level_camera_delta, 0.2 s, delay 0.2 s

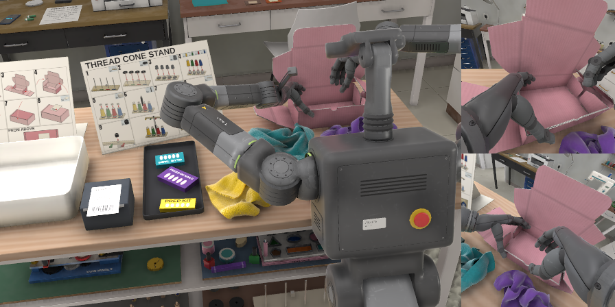R 296 706 1410, -32 95 -6, -26 -3 96, 40, tips 15 20 124, 21 74 125, 4 74 125, -13 75 121, -28 77 110. L 208 787 1455, 75 64 15, 10 11 -99, 96, tips 15 24 117, 21 -117 118, 4 -117 118, -11 -118 115, -30 -115 94. Base. Camera 856, -3 56 83, 100 5 0

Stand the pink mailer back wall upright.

R532489521522475507511t500495500i500504500m500504500r500504500l501504500 L500506502498500499500t499498500i500500500m500501501r493503502l504500500 B500500500
